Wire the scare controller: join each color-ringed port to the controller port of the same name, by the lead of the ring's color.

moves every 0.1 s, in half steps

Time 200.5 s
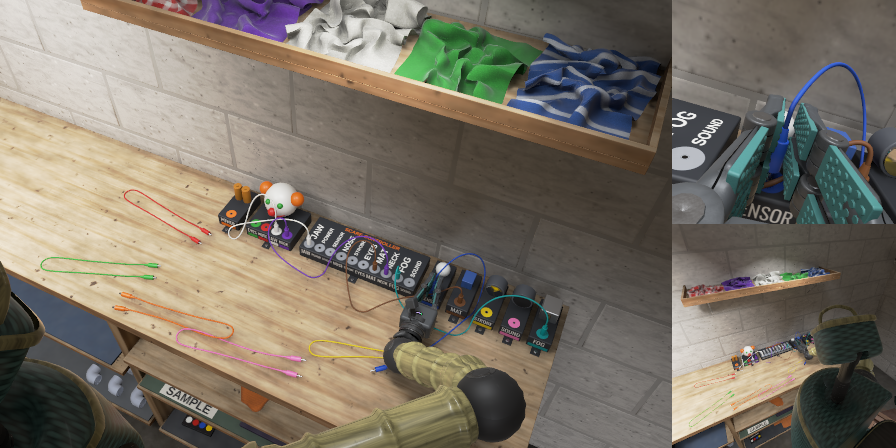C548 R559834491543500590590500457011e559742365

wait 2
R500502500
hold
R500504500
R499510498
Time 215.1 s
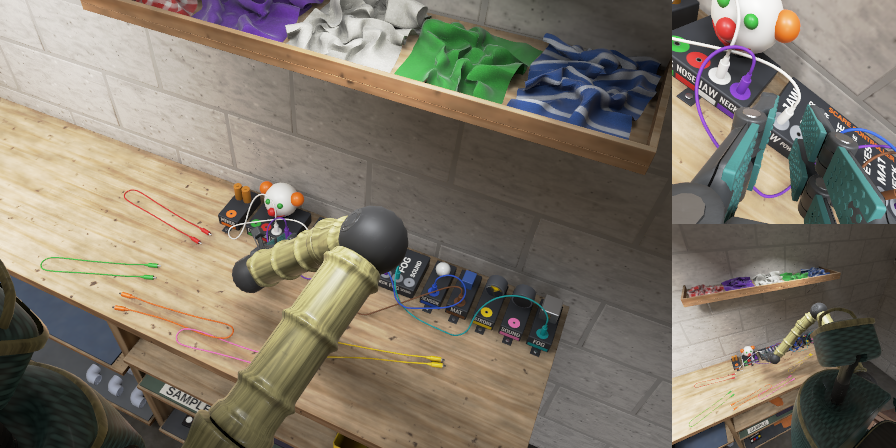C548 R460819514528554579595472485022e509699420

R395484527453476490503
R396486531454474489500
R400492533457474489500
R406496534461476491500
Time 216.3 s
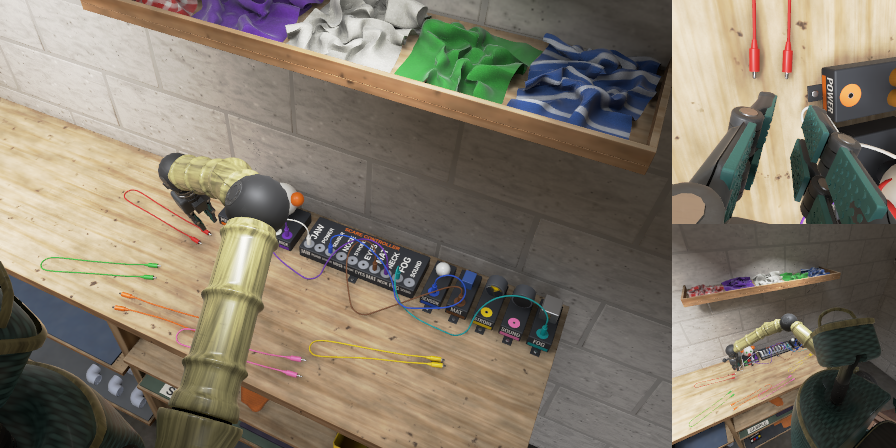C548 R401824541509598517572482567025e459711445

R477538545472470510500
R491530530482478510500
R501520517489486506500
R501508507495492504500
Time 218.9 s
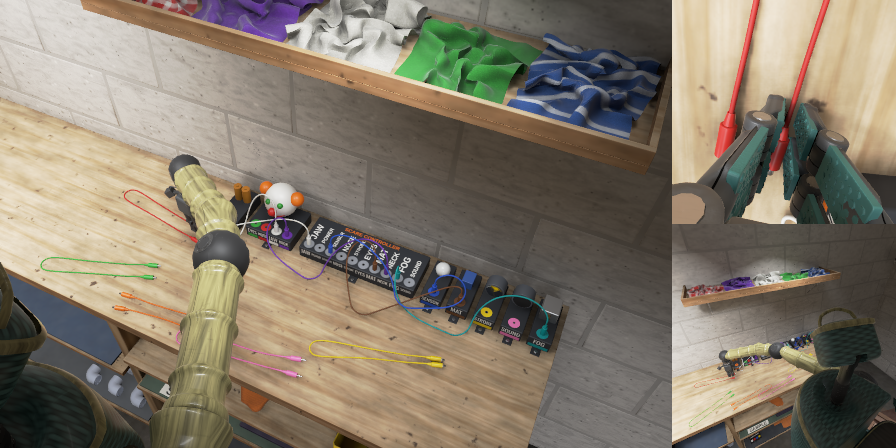C548 R393850555501600500557500582011e437754450

R500492500
R500478500
R499452493503502497500
R497430484506504492500
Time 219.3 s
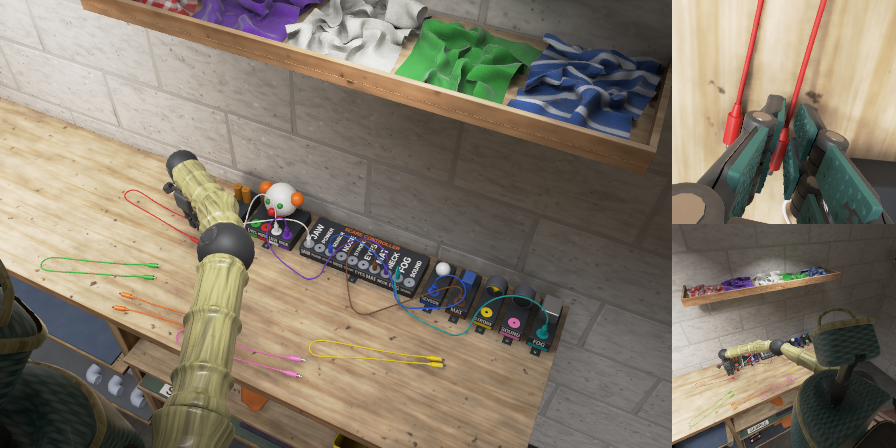C548 R394843555502600502558497581011e440748451

R499414470510508484500e529386497
R506410456513512479500e527364488
R519412448519514479500
R536416447520514481500
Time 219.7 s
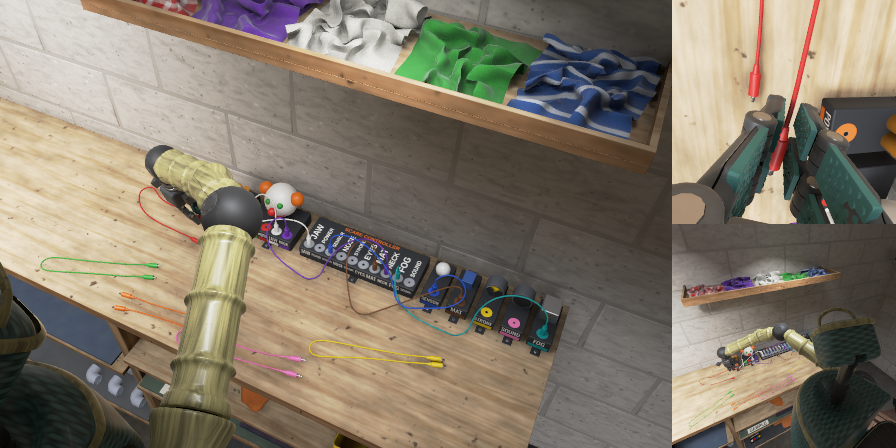C548 R396825545518597515563477574011e447720448

R552424447521516485500
R562432449525516490500
R571442451527516496500
R578448453528518500500e539394447
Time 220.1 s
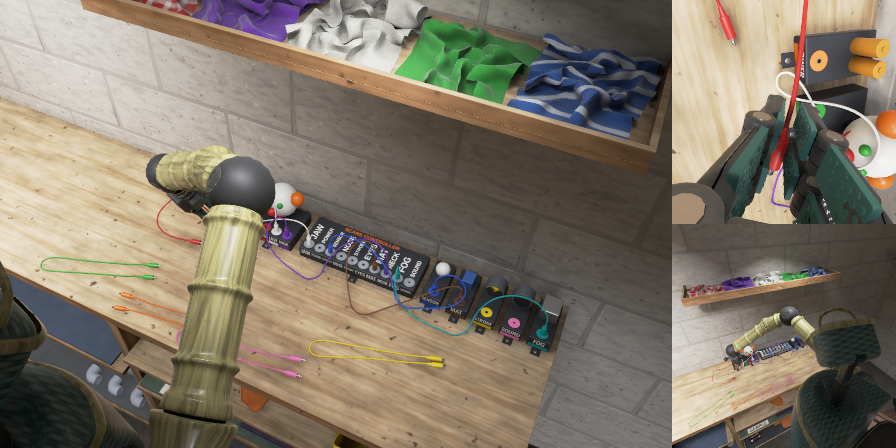C548 R411811534527591531570459559011e456693439

R586456457531520506500e538404445
R589464460530520509500e538414445
R592470463533520512500
R596476465536522515500
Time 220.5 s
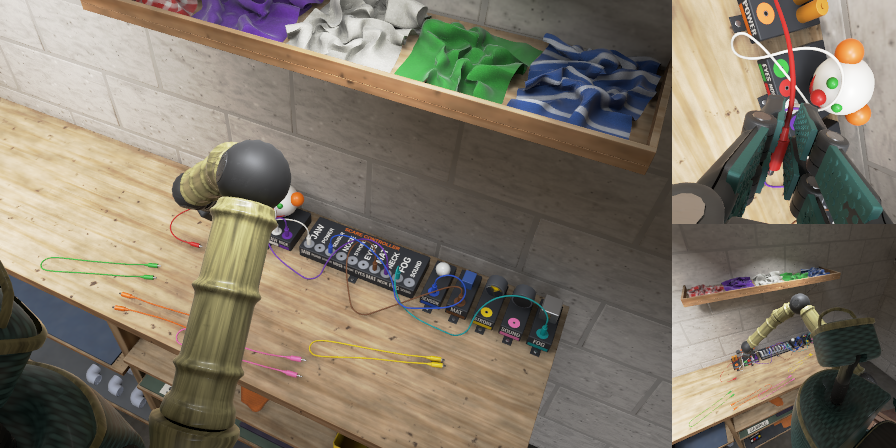C548 R431803526526583550580453536011e464673427

R597482467535524518500
R599486470535524518500e588488459
R601492474538524518500e619518462
R602498478541526518500
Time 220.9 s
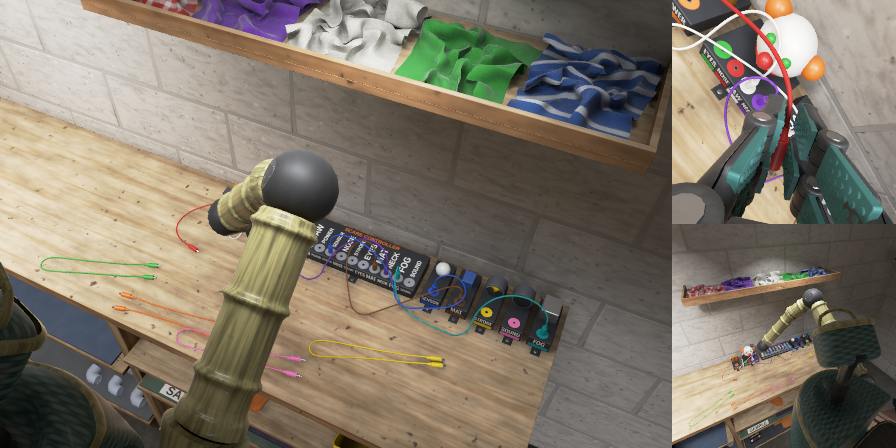C548 R453800519526570566591458508011e483669417

R601502481542524517500
R598504484544522516500
R596510488546522514500
R599518494547522513500e605596473
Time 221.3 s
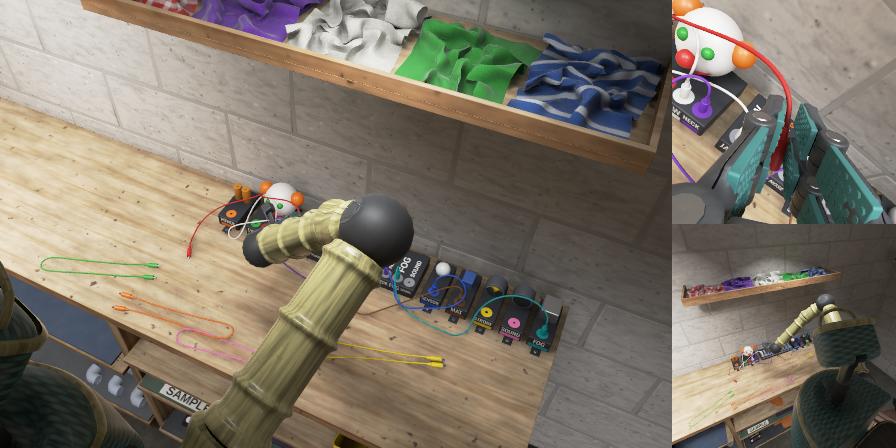C548 R474802516531550581594472481011e512685409

R594524500549520509500
R583528507550518508500
R574536514551514505500
R565544519549512503500
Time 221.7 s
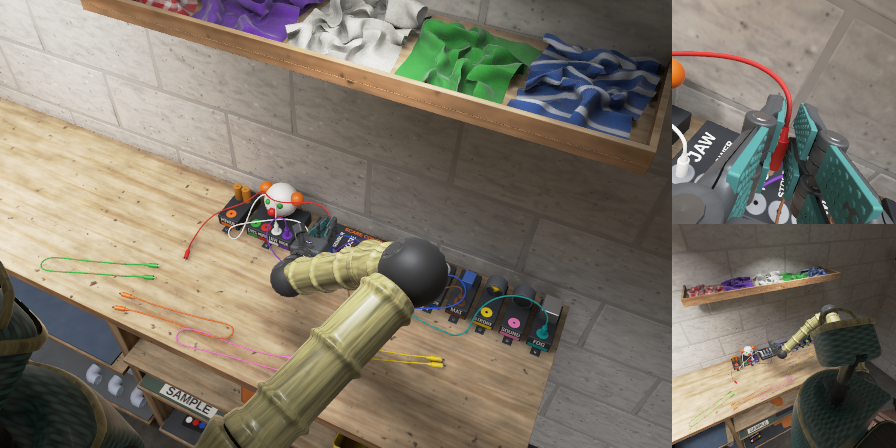C548 R492809518539520590592489462011e528707406

R550556523545510504500
R533568524538508502500e495610532
R516574516524506501500e484588534
R502570506
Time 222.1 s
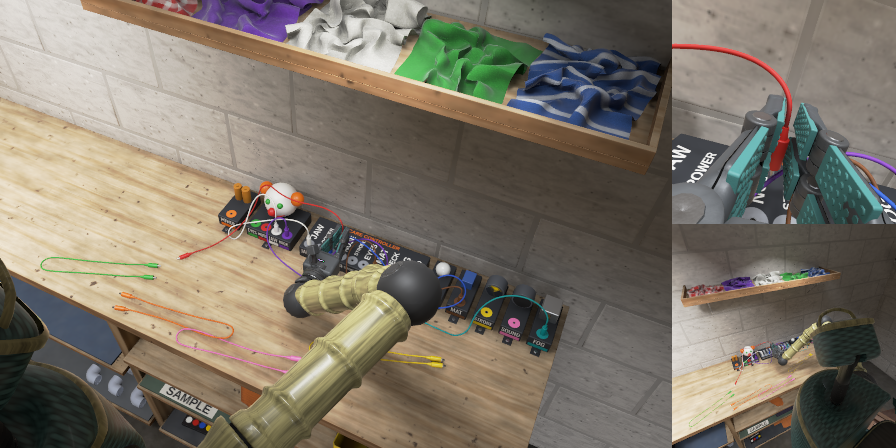C548 R498823522543501590590500457011e528730412

R496550495
R494528489
R496510493
R497504497
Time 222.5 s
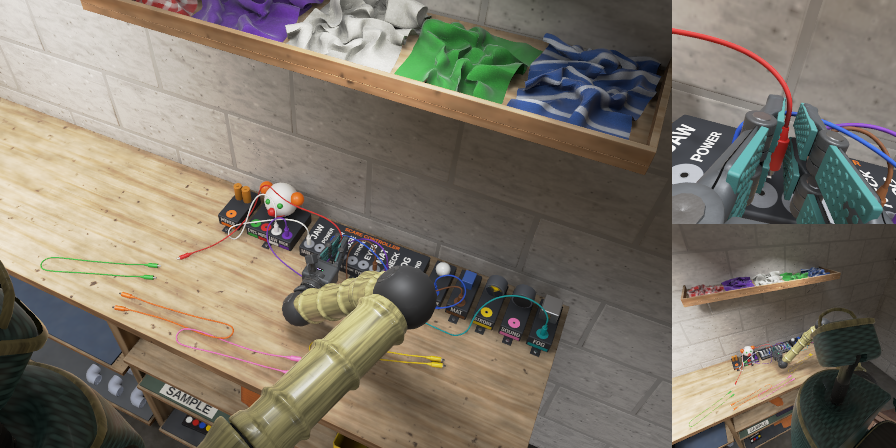C548 R497829520544501590590500456011e527736414

hold
hold
R500508503
R500518503
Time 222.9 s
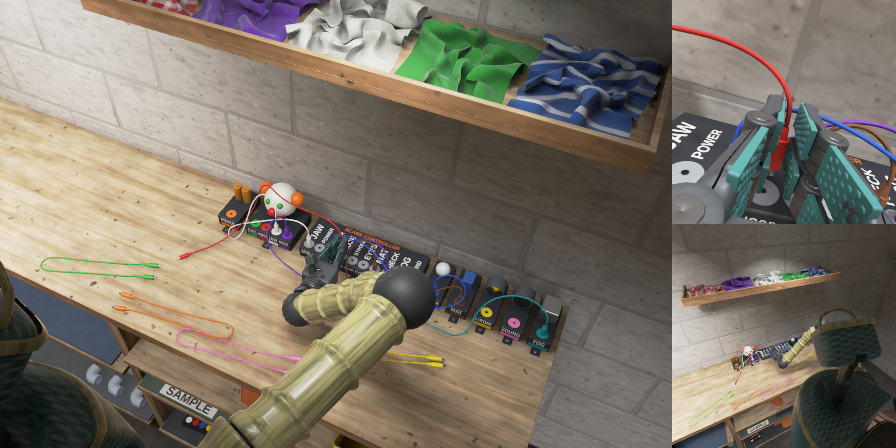C548 R497830521544501590590500456011e527736414

R500526503
R500528503
R500524503
R498518501
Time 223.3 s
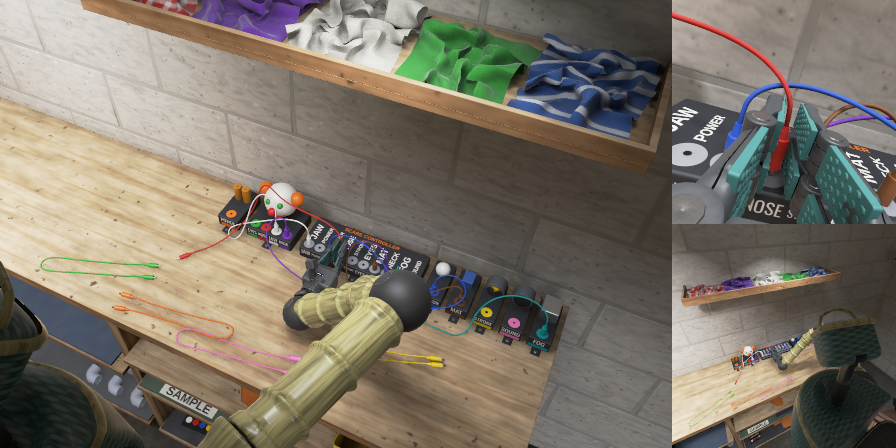C548 R497835521544500590590500456012e525741415

hold
R500508500500498500500
hold
hold
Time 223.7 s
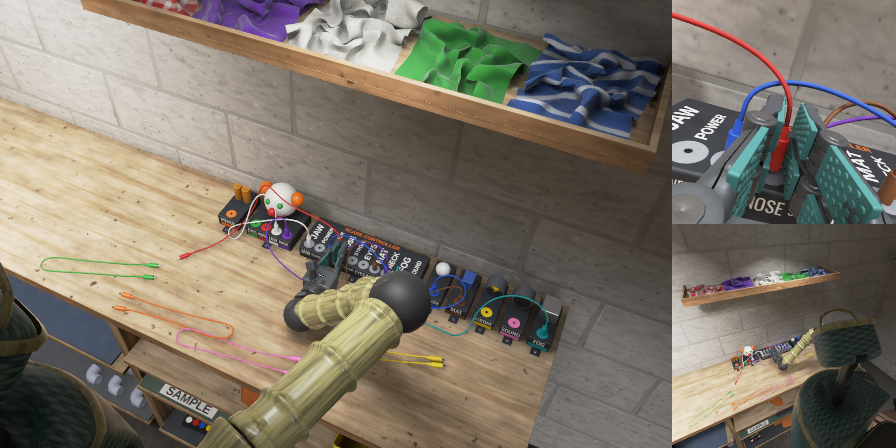C548 R497835521543500590590500457011e525742415

R500514500
R500520500
R500526500
R500528500
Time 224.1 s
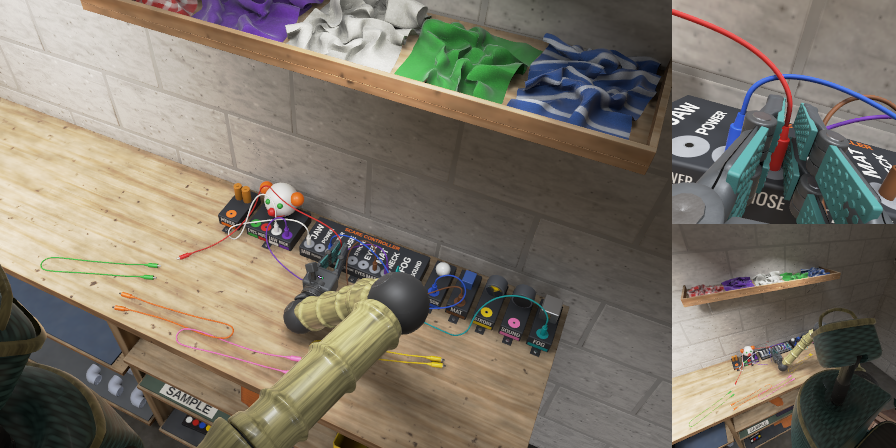C548 R497837521543498590590500457011e525744416

hold
R501524502
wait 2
R501518502
R501510502
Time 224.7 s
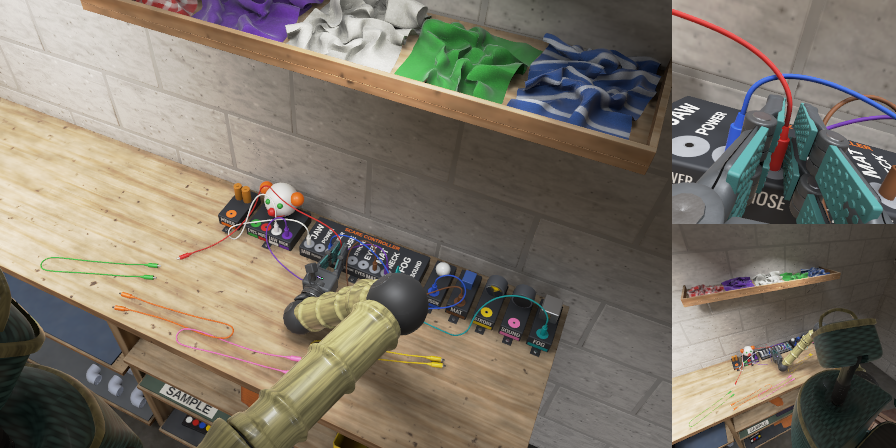C548 R497837521543497590590500457011e525744416

R501504502
R501498502
R500496500
hold
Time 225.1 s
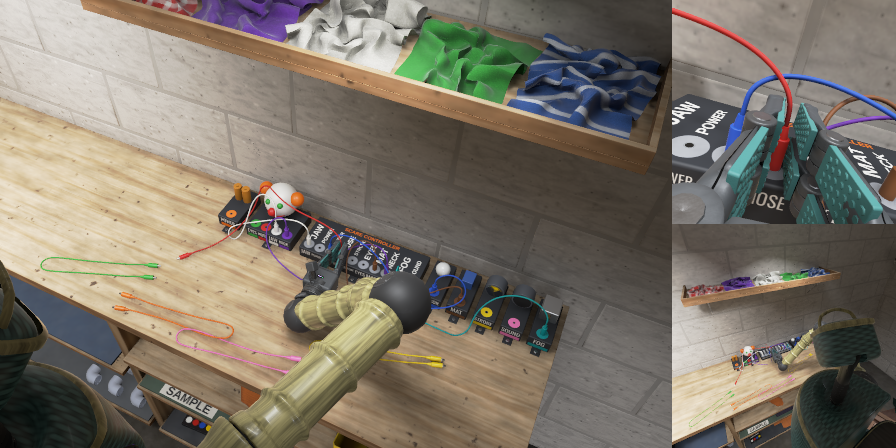C548 R497837521543500590590500457011e526742415

hold
R500496500500500500511
hold
hold
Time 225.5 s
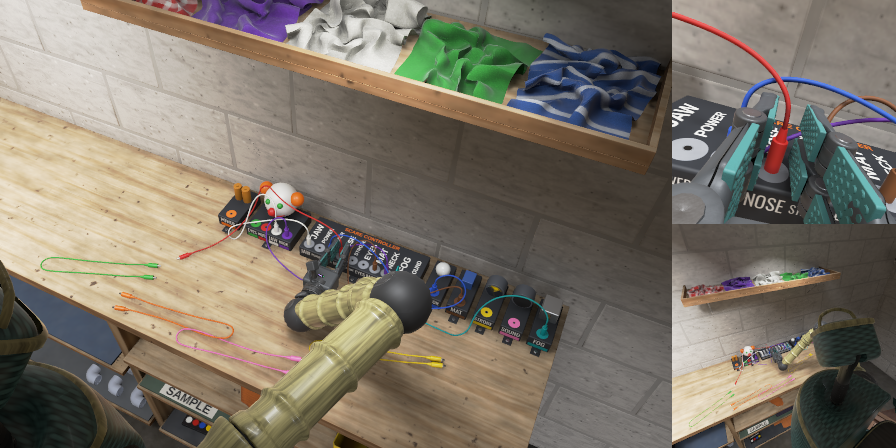C548 R497836521543500590590500457023e526742415

hold
R496502495
R491500486e497494503
R483492470498500501500
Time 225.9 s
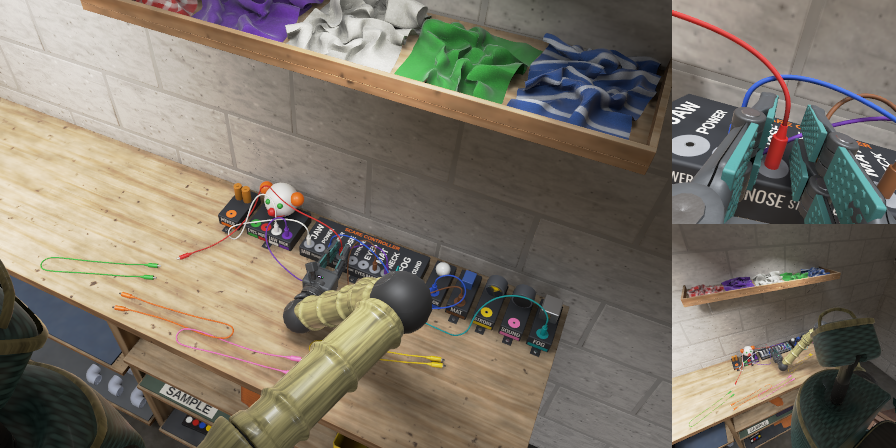C548 R497836520543501590590500457023e526741415

R469480453495496504500
R458462452486490511500
R444444463474484522500
R427438480466482525500
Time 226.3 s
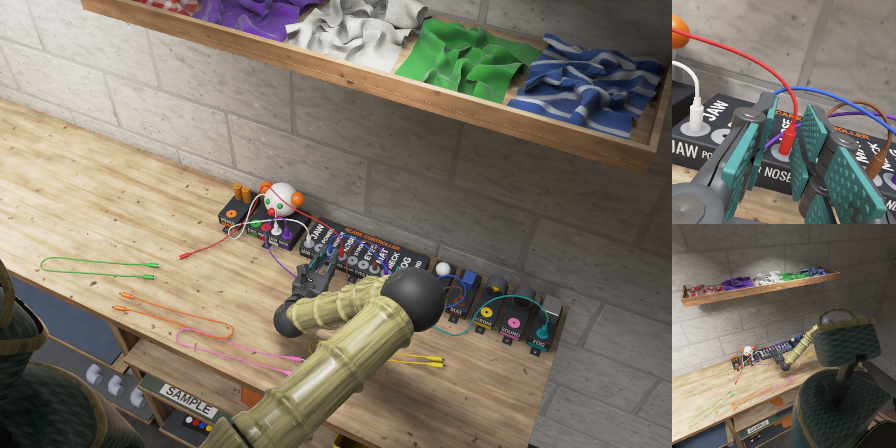C548 R488829510536514592593504463023e531730409

R410444491462482526500e499404480
R399458503461484525500e479410499
R395466511461486525500e462418513
R393476515461490522500e445422527
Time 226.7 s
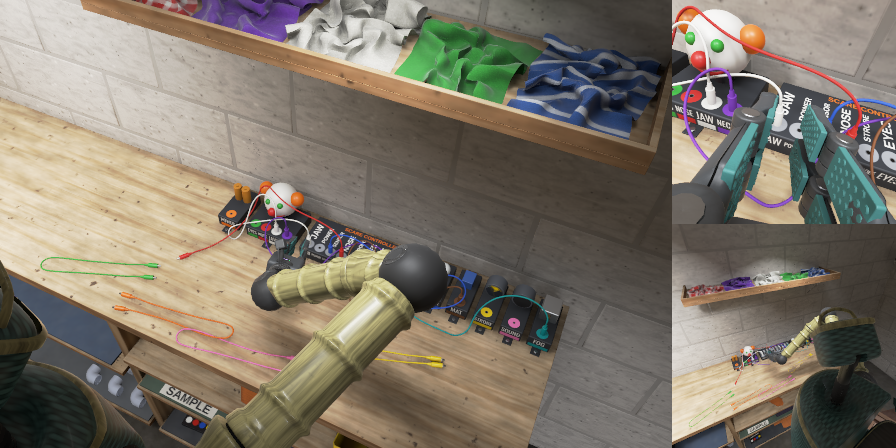C548 R467819510520545587595512472023e527711408

R394480520461494522500e431426536
R393486521460498520500
R394490523461500519500
R397492523463500518500
